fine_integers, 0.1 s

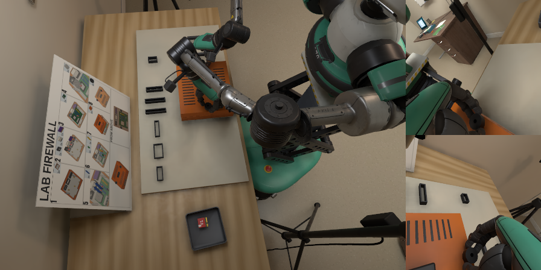R 446 -143 94, 1 1 -100, 74 -67 0, 21, tips 14 28 124, 25 65 126, 6 64 125, -10 43 56, -22 42 51. L 447 41 94, 0 0 -100, 83 -56 0, 21, tips 15 -27 124, 25 -62 126, 7 -64 126, -10 -43 56, -22 -41 51. Base. Camera 545 455 850, -8 -38 -92, -99 13 4
44618,-14287,9384,-28705,-12657,-165,2108,1398,2832,12387,2504,6461,12616,565,6418,12546,-1000,4290,5596,-2194,4196,5057,44706,4091,9438,27752,14701,78,2063,1515,-2708,12450,2496,-6165,12587,660,-6376,12552,-1023,-4308,5616,-2185,-4139,5090,0,0,0

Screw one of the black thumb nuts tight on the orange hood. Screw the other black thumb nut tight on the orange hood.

44653,-14323,9433,-25871,-17805,-117,2773,1455,2331,12381,2453,6962,12556,565,6922,12488,-1027,4237,5626,-2132,4125,5105,44734,4131,9414,24544,19628,67,2751,1516,-2257,12450,2497,-6812,12588,660,-6939,12553,-1030,-4272,5710,-2130,-4095,5174,4,0,0
